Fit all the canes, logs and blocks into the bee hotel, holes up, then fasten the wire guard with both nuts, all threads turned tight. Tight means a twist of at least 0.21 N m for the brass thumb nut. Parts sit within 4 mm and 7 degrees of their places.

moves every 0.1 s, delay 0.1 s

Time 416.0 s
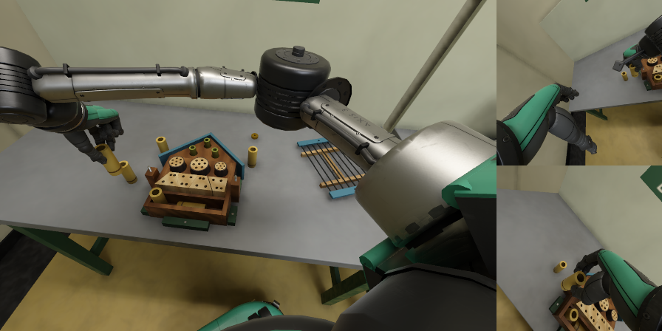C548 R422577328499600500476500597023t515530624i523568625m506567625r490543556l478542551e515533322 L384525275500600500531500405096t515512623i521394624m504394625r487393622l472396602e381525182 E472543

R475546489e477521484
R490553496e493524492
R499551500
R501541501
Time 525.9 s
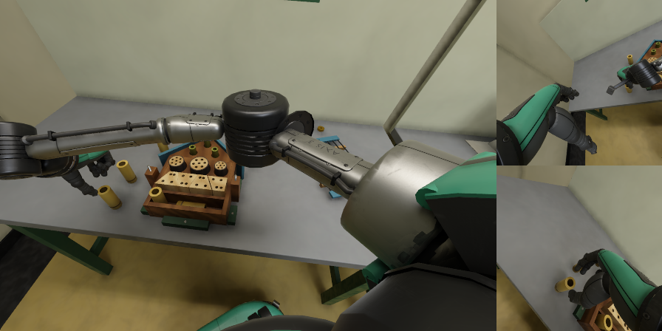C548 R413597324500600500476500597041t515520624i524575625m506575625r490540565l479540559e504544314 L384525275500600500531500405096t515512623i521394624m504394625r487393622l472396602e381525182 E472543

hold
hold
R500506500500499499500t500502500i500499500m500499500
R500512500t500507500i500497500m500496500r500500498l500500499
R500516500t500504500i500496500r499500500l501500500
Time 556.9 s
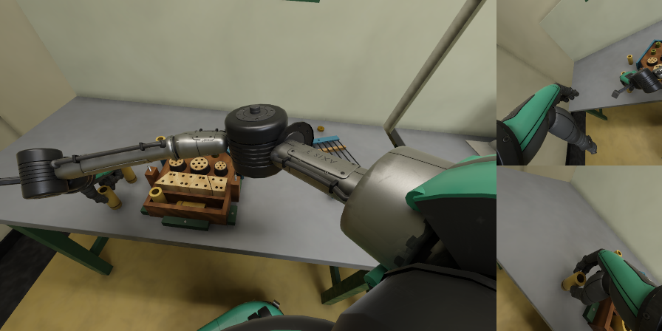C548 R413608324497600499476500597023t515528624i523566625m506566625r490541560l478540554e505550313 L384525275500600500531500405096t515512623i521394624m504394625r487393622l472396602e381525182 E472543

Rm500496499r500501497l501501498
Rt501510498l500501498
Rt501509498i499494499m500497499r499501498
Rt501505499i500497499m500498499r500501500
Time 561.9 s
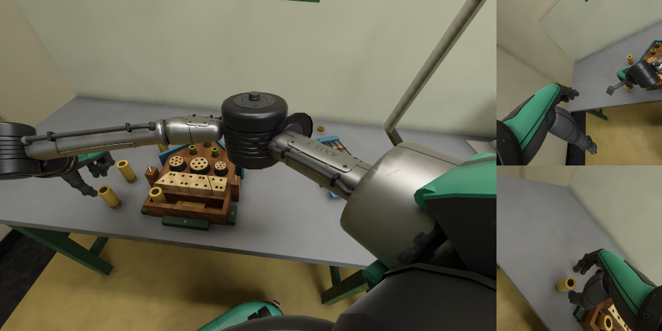C548 R412597324500600500476500597043t515518624i524576625m506576625r490540566l478540560e503545313 L384525275500600500531500405096t515512623i521394624m504394625r487393622l472396602e381525182 E472543

R501517501t500502500r499500500l501500500
R500516500i500499500m500499500
R500513499t500506499i500497499m500496499r500500499l500500499
R500509499t500503500i500497500m500496500r500500501l500499500
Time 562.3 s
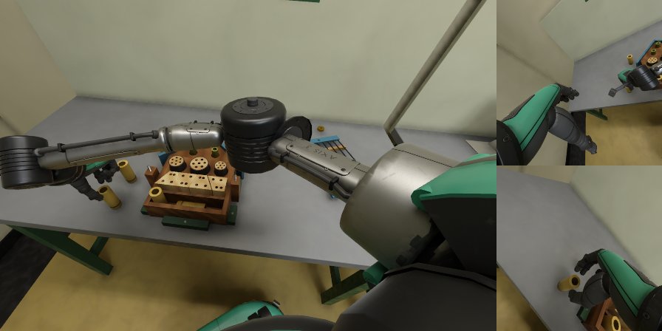C548 R413603324500600500476500597039t515520624i524573625m506574625r490540566l479540559e504546313 L384525275500600500531500405096t515512623i521394624m504394625r487393622l472396602e381525182 E472543

R500504500t500504500i500497500m500498500r501500500
R500501500t500499501i500500501m500499501r500500501l500500501
Rt500502500i500499500m500498500
Rt500508499i500496499m500495499r500500497l500501498
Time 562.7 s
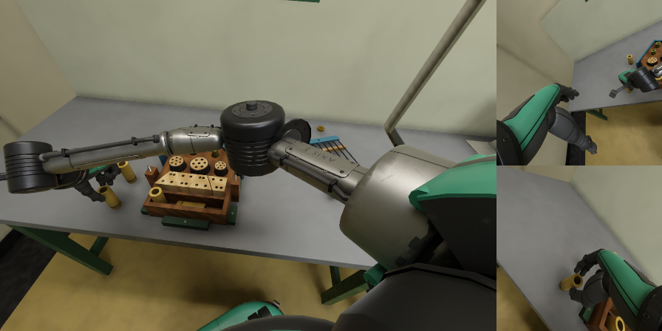C548 R413605324500600500476500597033t515523624i524571626m506571625r490540566l479539560e503548312 L384525275500600500531500405096t515512623i521394624m504394625r487393622l472396602e381525182 E472543

Rt500504500i500495500m500495500r500499500l501500500
Rt500501500i500498500m500499500r500500501
Rt500505499i500497499m500498499r500500499l500500499
Rt501512497i499495499m500496498r500500497l500500497
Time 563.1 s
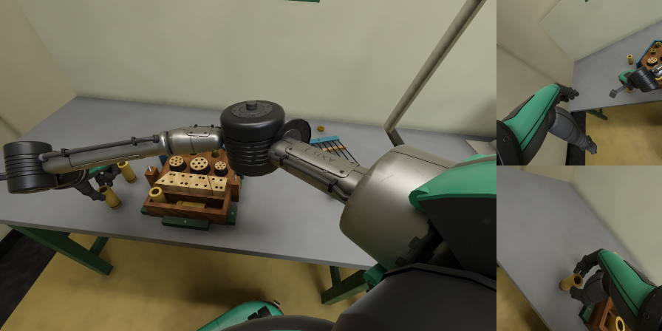C548 R413605324500600500476500597026t515526624i524567625m506568625r490540566l479539559e503548312 L384525275500600500531500405096t515512623i521394624m504394625r487393622l472396602e381525182 E472543

Rt501512497i499495499m500495498r500500497
Rt501512497i499493499m500494499r500500497l501501497
Ri499492498m500493498r500500497
Rt501512497l501501498
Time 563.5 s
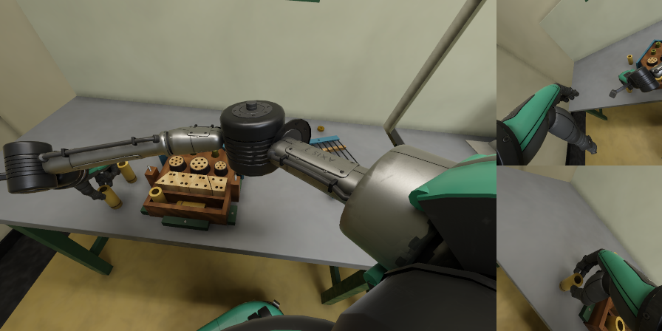C548 R413605324500600500476500597023t515529624i524567625m506567625r490540562l479540556e503548312 L384525275500600500531500405096t515512623i521394624m504394625r487393622l472396602e381525182 E472543

Rm500494498r500500497l500500498
Rt501512497l500500498
Rt501511497i499494498m500495498r500501497l500500498
Rm500495499l500501498
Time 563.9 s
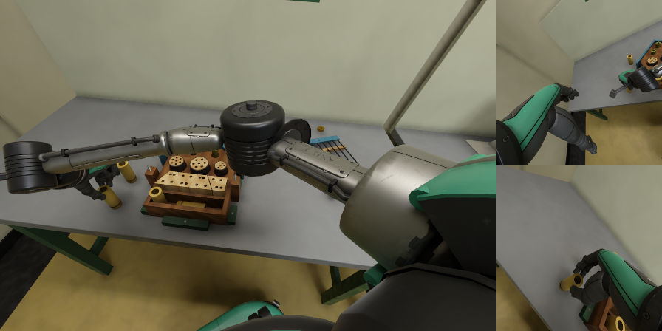C548 R413605324500600500476500597023t515529624i524566625m506566625r490540559l479540553e503548312 L384525275500600500531500405096t515512623i521394624m504394625r487393622l472396602e381525182 E472543

Rt501510498
Rr499501499
R500499500
R500494500
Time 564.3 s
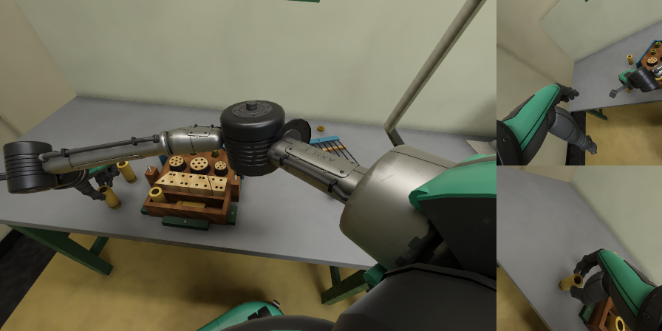C548 R413605324500600500476500597023t515528624i523566625m506566625r490541557l478541551e503548312 L384525275500600500531500405096t515512623i521394624m504394625r487393622l472396602e381525182 E472543

R500486500i500495499m500496498r500502499l500501499
R500471500t501509498m500497499
R501457499i500496500
R505444499t501508498i499496499e504473508
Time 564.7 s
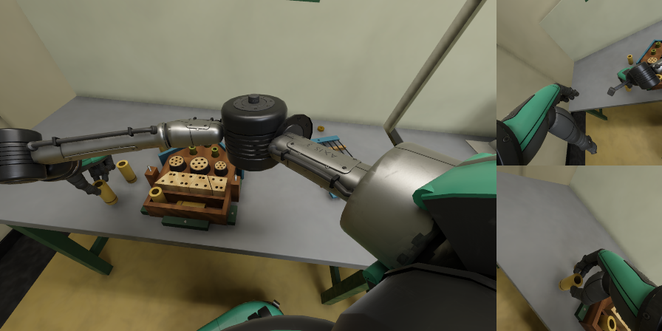C548 R413597324500600500476500597023t515528624i524566625m506566625r490543556l478542551e504546313 L384525275500600500531500405096t515512623i521394624m504394625r487393622l472396602e381525182 E472543

R512441499e511462512
R532453498500500500500t501506498i499496499m500497499e526468520
R552472497l500499501e544483527
R565488496r500500501e555497528
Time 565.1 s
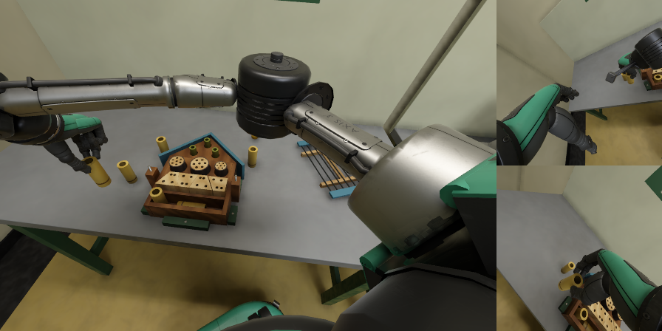C547 R421577324500600500476499597023t515528624i524567625m506566625r490543556l478542551e509533319 L384525275500600500531500405096t515512623i521394624m504394625r487393622l472396602e382525183 E472543

R568497496t501509498i499495499m500496499e556502523
R567501495t501511497i499494498m500495498e558503518
R564506495t501512497r500500499e555505512
R553511495i499493498e547507507
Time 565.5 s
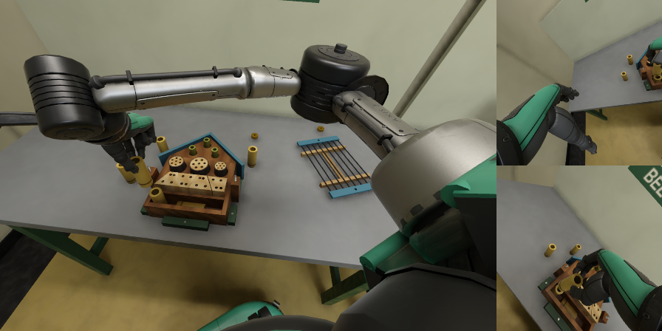C548 R448575322499600500476499597023t515528624i524566625m506566625r490543557l478541551e531533328 L384525275500600500531500405096t515512623i521394624m504394625r487393622l472396602e381525182 E472543

R540516497t501513497l501501499e536508503
R523516498m500495499
R510513500m500494498
R502507500
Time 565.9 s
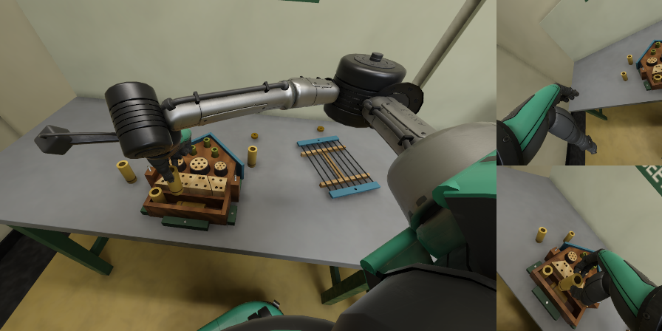C548 R462581321500600500476500597023t515529624i524566625m506566625r490543556l478542551e546536330 L384525275500600500531500405096t515512623i521394624m504394625r487393622l472396602e381525182 E472543

R500504500t501511497m500495498
R500502499i499494499
Rt501510498m500496499
hold
